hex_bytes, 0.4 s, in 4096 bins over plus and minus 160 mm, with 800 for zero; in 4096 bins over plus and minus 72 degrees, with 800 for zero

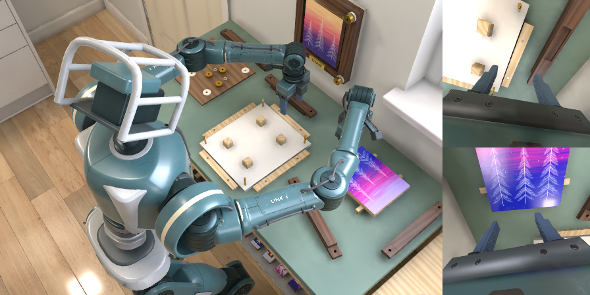R 303 1180 853, -1 100 1, -71 0 -70, 70. L 144 1175 1018, 0 100 -2, 70 1 71, 70. Base. Camera 1261, -6 81 59, 100 7 0

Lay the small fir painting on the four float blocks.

8008008008008008005D18008008008008008005D481570E7DF
